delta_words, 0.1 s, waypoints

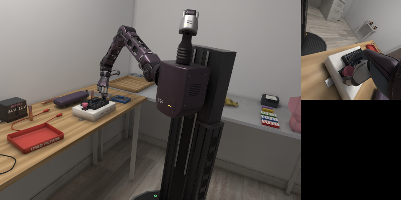R -237 453 1257, 0 100 0, 0 0 -100, 40, tips 13 13 104, 20 66 105, 6 66 105, -8 34 55, -18 33 50. Base. Camera 543, 4 34 94, 99 -11 0

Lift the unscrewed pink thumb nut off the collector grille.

R right 0 cw 28t500500500i500500500m500500500r500501499l500500499 B500500500
